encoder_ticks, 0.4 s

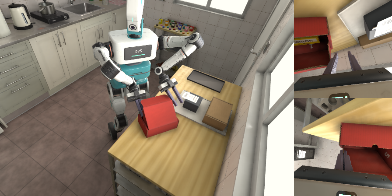R joints 102 4 -140 129 -162 104 151, 481 -90 108, 95 -3 -31, 5 100 6, 2. L joints 118 17 -136 133 -142 88 137, 498 165 145, 84 22 -50, -20 98 8, 41. Torso joints 334. Base. Camera 1111 -421 932, -64 35 -69, 41 91 8
3206,2094,451,3520,200,3228,3768,2,3391,2246,500,3564,437,3046,3601,41,334,0,0,2048

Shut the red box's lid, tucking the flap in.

3202,2091,447,3517,195,3232,3772,4,3491,2409,588,3583,538,2886,3092,50,335,0,0,2048
